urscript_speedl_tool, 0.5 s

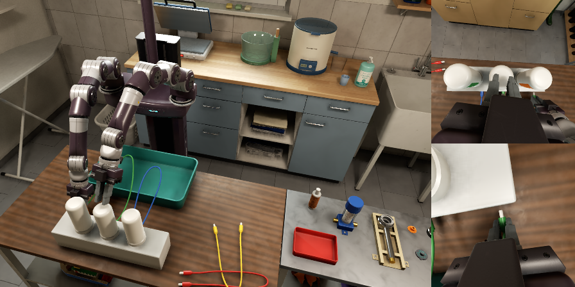R -540 1100 804, -7 95 -30, -97 0 23, 14. L -371 873 679, -20 82 -53, -93 0 36, 20. Base. Camera 1148, 2 66 75, 100 -3 0

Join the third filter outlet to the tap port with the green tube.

speedl(in_tool([-0.001, 0.000, -0.002, 0.00, 0.00, 0.00]), a=5) # right
rq_move(254) # right
speedl(in_tool([0.004, -0.003, 0.057, -0.01, 0.01, -0.01]), a=5) # left
rq_move(200) # left
set_base([0.000, 0.000, 0.000])
